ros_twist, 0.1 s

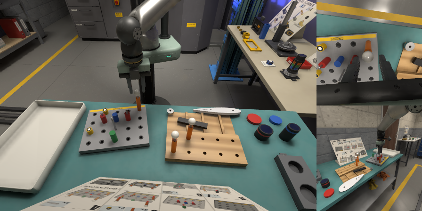R 547 -160 146, 0 0 -100, 14 99 0, 38. Base. Camera 1044 -209 538, -69 19 -70, 27 96 -1

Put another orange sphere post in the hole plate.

twist: {linear: {x: 0.126, y: 0.101, z: 0.186}, angular: {x: 0.00, y: 0.00, z: 0.00}}
gripper: {position: 0.038}
cmd_vel: {linear: {x: 0.000, y: 0.000}, angular: {z: 0.00}}
